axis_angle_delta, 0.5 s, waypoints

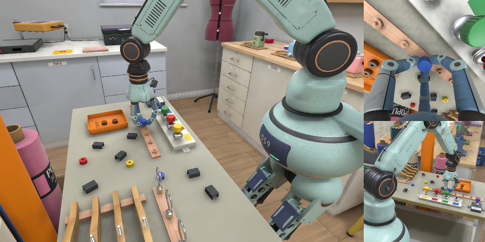R 467 -192 34, 0 0 -100, -32 95 0, 21, tips 0 -18 146, 17 10 146, -15 9 146. Base. Camera 507 478 412, -23 -84 -50, -96 26 1

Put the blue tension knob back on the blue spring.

position: -3.3 -3.4 5.2; rotation: -0.01 -0.03 1.00 5.9; gripper: 0.7; thumb: 0.0 1.1 -0.5; index: -1.3 -0.7 -0.7; middle: 1.3 -0.7 -0.7
base: 0.0 0.0 0.0
